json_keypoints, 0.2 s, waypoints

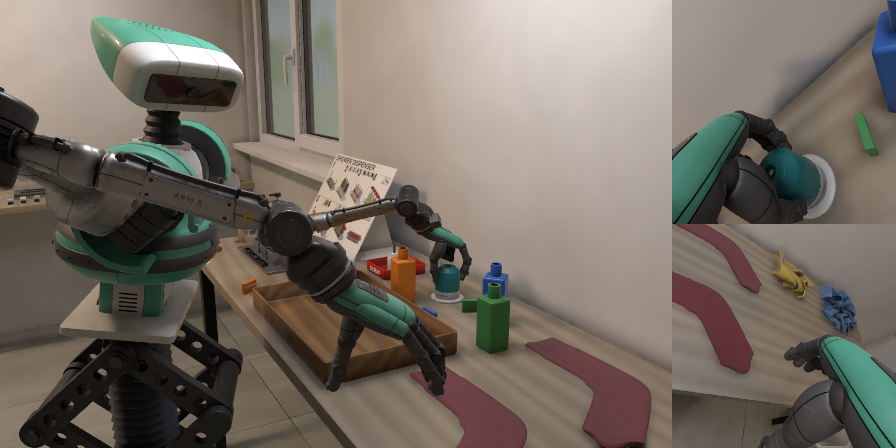R 382 -461 196, 0 0 -100, 100 0 0, 96, tips 15 -12 123, 21 106 124, 4 106 125, -13 107 122, -28 104 102. L 648 280 59, 0 1 -100, -97 -26 -1, 51, tips 14 -12 124, 23 -76 125, 6 -79 124, -10 -43 56, -22 -42 51. Base. Camera 292 -1121 556, 6 97 -25, 100 -6 -2
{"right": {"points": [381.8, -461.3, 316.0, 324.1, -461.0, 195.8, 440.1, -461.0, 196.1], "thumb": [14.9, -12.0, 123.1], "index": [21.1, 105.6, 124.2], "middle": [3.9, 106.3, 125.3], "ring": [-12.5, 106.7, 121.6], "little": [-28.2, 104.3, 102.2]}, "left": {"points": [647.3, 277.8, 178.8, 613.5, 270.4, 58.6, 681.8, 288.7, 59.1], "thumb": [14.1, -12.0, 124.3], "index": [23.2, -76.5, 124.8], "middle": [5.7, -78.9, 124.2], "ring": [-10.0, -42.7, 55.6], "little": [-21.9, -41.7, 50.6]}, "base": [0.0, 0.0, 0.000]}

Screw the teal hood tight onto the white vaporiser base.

{"right": {"points": [385.2, -460.0, 315.6, 327.2, -459.9, 195.6, 443.2, -460.0, 195.6]}, "left": {"points": [647.6, 280.4, 162.6, 619.5, 281.8, 42.7, 675.5, 281.4, 42.6], "thumb": [17.8, -46.6, 116.3], "index": [22.4, -61.5, 122.4], "middle": [6.1, -63.3, 120.2], "ring": [-10.1, -43.2, 55.3], "little": [-21.2, -40.8, 51.1]}, "base": [0.1, 0.0, 0.000]}
